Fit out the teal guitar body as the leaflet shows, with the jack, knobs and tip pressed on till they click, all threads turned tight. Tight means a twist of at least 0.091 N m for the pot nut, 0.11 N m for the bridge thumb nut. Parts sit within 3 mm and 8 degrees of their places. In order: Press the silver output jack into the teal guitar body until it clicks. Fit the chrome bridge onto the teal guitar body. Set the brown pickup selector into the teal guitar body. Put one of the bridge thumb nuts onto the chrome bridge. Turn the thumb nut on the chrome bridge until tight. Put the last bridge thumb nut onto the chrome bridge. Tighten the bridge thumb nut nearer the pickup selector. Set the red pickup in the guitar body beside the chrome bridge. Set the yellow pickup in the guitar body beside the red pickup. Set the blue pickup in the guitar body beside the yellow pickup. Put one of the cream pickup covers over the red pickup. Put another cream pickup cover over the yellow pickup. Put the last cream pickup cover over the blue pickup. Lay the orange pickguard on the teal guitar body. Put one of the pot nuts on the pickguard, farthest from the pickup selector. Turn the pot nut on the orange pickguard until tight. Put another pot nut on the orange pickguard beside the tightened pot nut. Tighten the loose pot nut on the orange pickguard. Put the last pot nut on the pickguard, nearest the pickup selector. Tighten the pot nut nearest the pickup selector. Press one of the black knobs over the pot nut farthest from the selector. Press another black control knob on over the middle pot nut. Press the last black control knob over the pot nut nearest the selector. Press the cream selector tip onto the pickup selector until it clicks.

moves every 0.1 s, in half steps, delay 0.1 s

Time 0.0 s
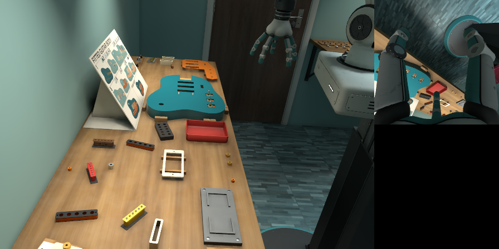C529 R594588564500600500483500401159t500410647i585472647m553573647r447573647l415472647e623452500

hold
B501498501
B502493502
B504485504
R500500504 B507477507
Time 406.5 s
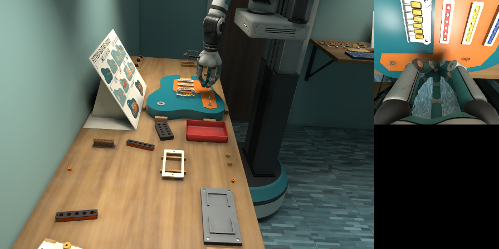C529 R532627571499600501574500567010t500486647i512496647m507509647r493510646l487495646e561476614

R509506495
hold
hold
hold
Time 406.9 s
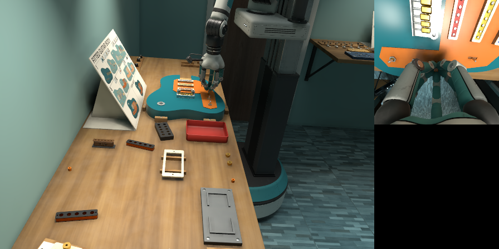C529 R533628570500600501573500569010t500486647i512496647m507509647r493510646l487495646e561477613

R501508502497498499500
R502516504497496499500
R502516504500498500500
R501510502
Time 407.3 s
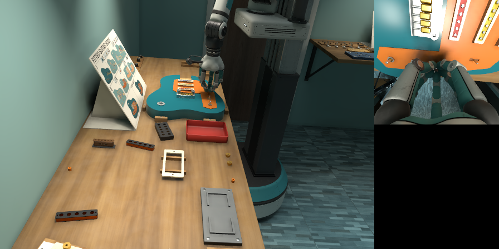C529 R533631570500600500572500570010t500486647i512496647m507509647r493510646l487495646e560479612

R501506502
R501504502
hold
hold
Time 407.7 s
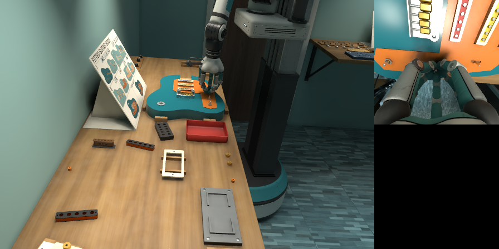C529 R533632570500600500572500570010t500486647i512496647m507509647r493510646l487495646e560480611

hold
R501500502t500512494i485501492r505492495
R500504500
R500504500
R501502502
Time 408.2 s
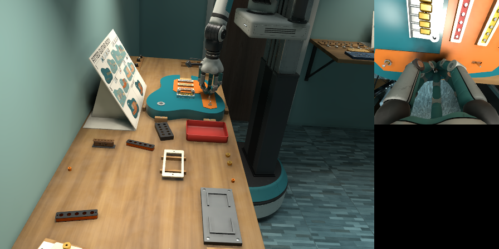C529 R533633569500600500572500570010t500486647i512495647m507509647r493510646l487496646e559480611

R501502502
R503502501
Rt500512493i486504492m494491494r504491495l515500492
R505502502
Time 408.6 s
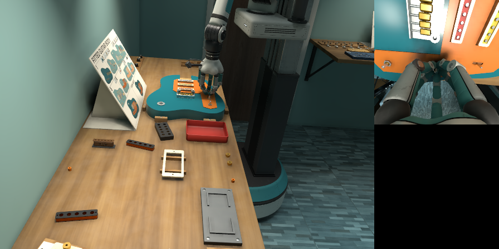C529 R533633569500600500572500570009t500486647i511495647m508508646r493510646l486497646e559481611

R505502504i487504492l515498492
hold
hold
R502502504
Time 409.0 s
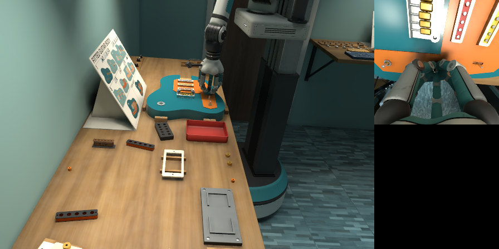C529 R533633569500600500572500570009t500486647i511495646m508508646r493510646l486496646e559481611

Rt500512493i488505492m493492494r503490494l516499492
hold
hold
R501498502i490503494r504487493l513507492
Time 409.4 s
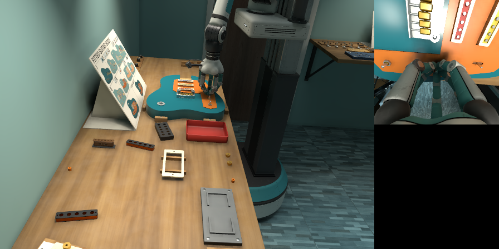C529 R533634569500600500572500570009t500488646i510496645m507508646r492511646l491489645e559481611

Rm494491494l507513494
Ri491502495m495490494l507515494
hold
Rt500506496i494501497m497494496r503491495l506506496
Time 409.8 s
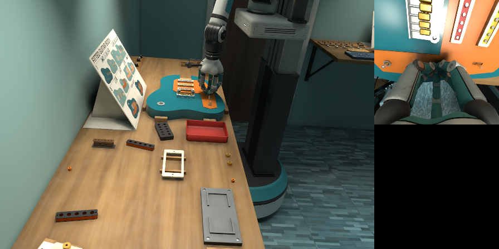C529 R533633569500600500572500570009t500489645i509496645m507509646r491512647l490490645e559481611

Rt500501500i499500499m499499499r501498499l502500499
Rt500499500i501500500m499500500r499500500l500499500
Rt500499500m500500499l499500500
Rt500499499i501500500m500501500r499500500l498500500
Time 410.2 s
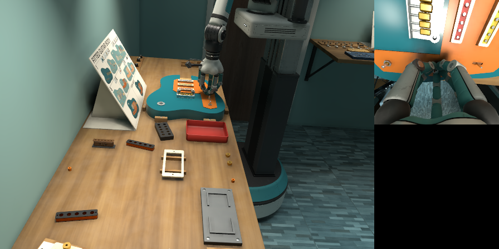C529 R533633569500600500572500570012t500487646i511496646m507510647r491513647l489488646e559481611

Rt500499499m501501499r499501499l497501499
Rt500498499i502500499m501502499r498502499l496500499
Rt500498499r497502500
Rr498501501l499500501
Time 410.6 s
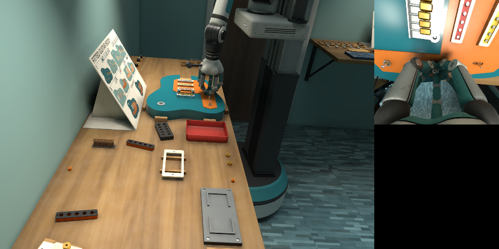C529 R533634569500600500572500570015t500485645i512496645m508511646r490514646l486489645e559481611

Rr500500501l500500501
Rt500500501m501501501l501501501
Rl501501500
R501496502
Rt500501500l501500499
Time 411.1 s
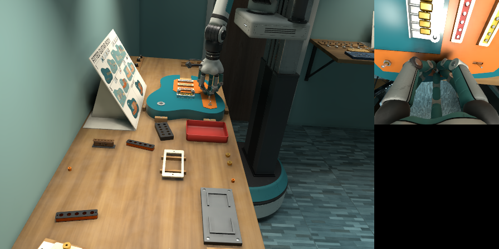C529 R533633569500600500572500570017t500484645i513496645m509513646r490514647l486489646e559481611

Rt500500501i502499501m501501500l500502500
Rt500499501i503499501l499503500
R502496504l499504501
Ri502500501l499503500
R501498502t500499500i501500501l499502500
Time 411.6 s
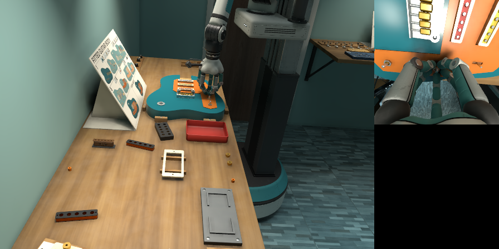C529 R533633569500600500572500570018t500484646i515495646m510514646r490514647l485492646e559481611

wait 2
Rt500502500i498501500m499498500r502498500l501501500
Rt500504500i495502500m497496500r503496500l504502500
R501500502t500504500r503496500
Rt500504500i495501500m497496500r503495500l504502500
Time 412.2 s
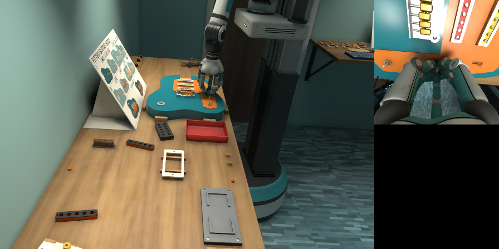C529 R533633569500600500572500570014t500485646i514496647m509512647r491512647l486495646e559481611

R501500502t500504500i495501500m497496500r501499499l504502500
R501502502t500503500i494502500m500500499l504502500
R501504502i496501497m498497497r503496497l503501498
R504504503500506500500t500505497i492502495m495492495r507491495l507502495
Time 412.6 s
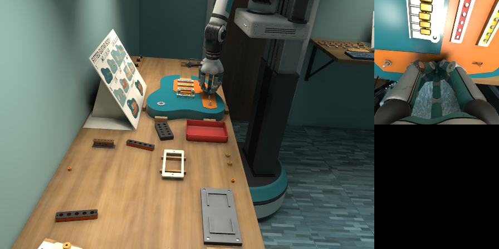C529 R533633569500600500572500570011t500488647i511497648m507511648r492511647l488496647e559481611

R504504503500542500500t500505496i492502494r507490495l508502495
R502504504500582500500r506492495l506502496
R501504502500602500500m494493495r504495497l505501497
R501504502500608500500t500506497i492504495m493493495r504494497l506500497
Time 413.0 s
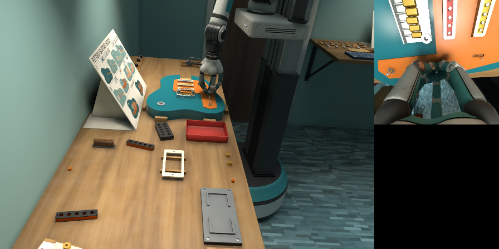C529 R533633569500600500593500537006t500489646i509496646m508508646r495509646l490498645e559481611

R501504502500608500500t500507496i491506494m491493494r503492496l508499496
R501504502500608500500t500508496i490508493m489494493r503491495l508498496
R501504502500608500500m488494493r503490494l509497496
R501504502500608500500
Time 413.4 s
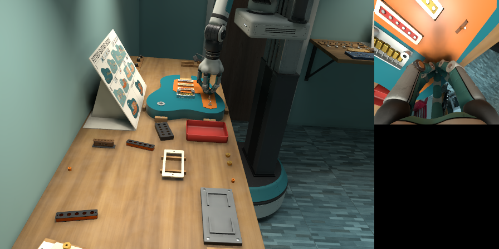C529 R533633569500600500596500470006t500489646i509495646m509507646r496509646l490499645e559481611

R501506502500608500500
R500506500500608500500r504490494l510497495
R501506502500608500500l510498495
R500506500500608500500m490495495
